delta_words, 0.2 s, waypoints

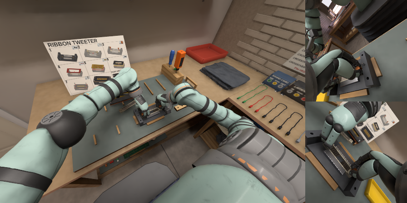R 73 459 344, 0 100 -1, -62 1 78, 4, tips 14 32 103, 18 47 104, 3 50 106. L -22 464 294, 0 100 0, -75 0 66, 7, tips 13 -30 104, 18 -49 105, 3 -49 105. Base. Camera 515, 5 77 64, 100 -7 0

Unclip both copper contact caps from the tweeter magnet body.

R up 7 tipaway 0 close 4t501522489i499489495m501488494 L up 2 tipaway 0 close 7t502479491i499514494m500509496 B500500500
